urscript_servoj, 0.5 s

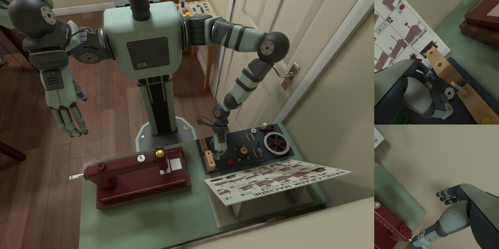R joints 161 38 65 111 78 -24 -21, 437 -185 478, 0 0 -100, 100 0 0, 81, tips 13 -10 103, 18 89 104, 3 90 105, -11 90 102. L joints 111 34 14 123 -3 41 -33, 433 193 43, 0 -17 -98, -100 2 0, 20, tips 14 -16 90, 14 -62 91, 6 -37 63, -8 -34 56. Torso joints 782. Base. Camera 750 -7 849, -52 13 -85, 24 97 0
servoj([2.8148, 0.6634, 1.1289, 1.9322, 1.3563, -0.4120, -0.3615]) # right
rq_move(0) # right
set_thumb([0.013, -0.010, 0.103]) # right
set_index([0.018, 0.089, 0.104]) # right
set_middle([0.003, 0.090, 0.105]) # right
set_ring([-0.011, 0.090, 0.102]) # right
servoj([1.9410, 0.5850, 0.2469, 2.1474, -0.0540, 0.7242, -0.5701]) # left
rq_move(191) # left
set_thumb([0.014, -0.016, 0.090]) # left
set_index([0.014, -0.062, 0.091]) # left
set_middle([0.006, -0.037, 0.063]) # left
set_ring([-0.008, -0.034, 0.056]) # left
set_torso([0.782])
set_base([0.000, 0.000, 0.0000])

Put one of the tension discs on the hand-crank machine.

servoj([1.8931, 0.5777, 0.2490, 2.1142, -0.0874, 0.7309, -0.5909]) # left
set_index([0.014, -0.062, 0.092]) # left
set_base([0.000, 0.000, 0.0003])
